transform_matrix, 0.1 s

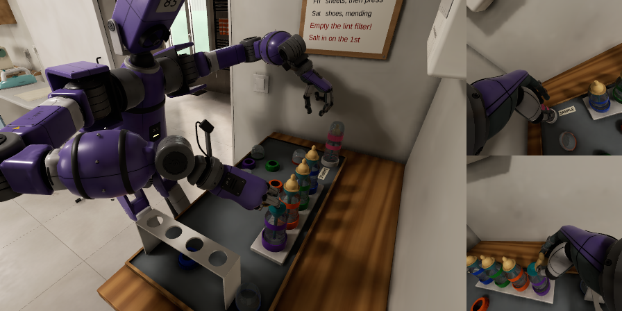R 552 -134 1108, 6 68 -73, 100 -9 0, 22, tips 15 29 124, 24 63 124, 6 68 126, -10 42 56. L 527 313 1144, 1 0 -100, -98 -17 -1, 24, tips 15 -28 124, 24 -66 125, 6 -66 126, -10 -40 66. Base. Camera 733 -527 1477, -47 71 -53, 84 54 -2
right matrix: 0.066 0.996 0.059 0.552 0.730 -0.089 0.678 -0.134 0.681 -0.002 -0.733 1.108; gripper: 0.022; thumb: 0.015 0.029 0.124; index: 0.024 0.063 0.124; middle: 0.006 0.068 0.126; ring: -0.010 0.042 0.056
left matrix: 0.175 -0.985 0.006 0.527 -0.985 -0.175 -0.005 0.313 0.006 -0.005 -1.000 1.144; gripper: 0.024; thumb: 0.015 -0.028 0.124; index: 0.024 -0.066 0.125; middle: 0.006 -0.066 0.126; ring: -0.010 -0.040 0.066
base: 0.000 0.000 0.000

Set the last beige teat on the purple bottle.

right matrix: 0.067 0.996 0.064 0.564 0.728 -0.092 0.680 -0.097 0.683 0.001 -0.731 1.091; gripper: 0.007; thumb: 0.014 0.038 0.122; index: 0.023 0.062 0.124; middle: 0.006 0.060 0.123
left matrix: 0.174 -0.985 0.006 0.527 -0.985 -0.174 -0.006 0.313 0.007 -0.005 -1.000 1.144; thumb: 0.016 -0.027 0.124; middle: 0.006 -0.067 0.126; ring: -0.010 -0.041 0.066
